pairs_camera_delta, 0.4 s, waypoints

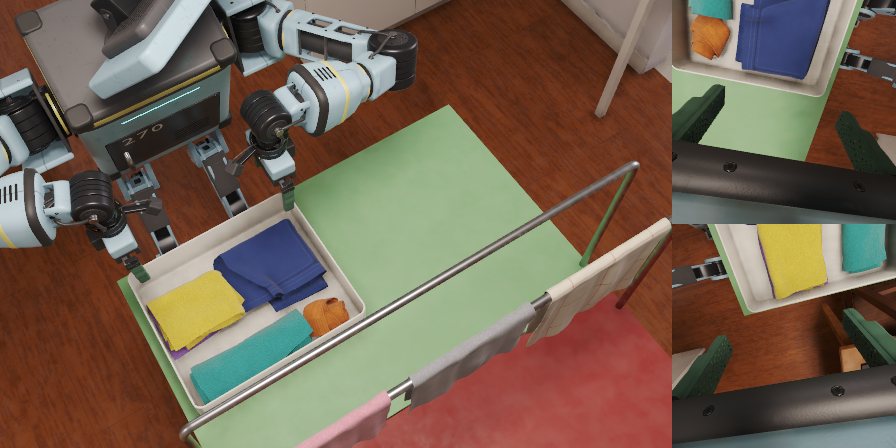R -387 53 1446, 8 46 89, 49 75 -43, 110. L -122 -81 1508, 0 51 86, -50 -75 44, 110. Base. Camera 2372, -4 -49 -87

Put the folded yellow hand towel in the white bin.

done
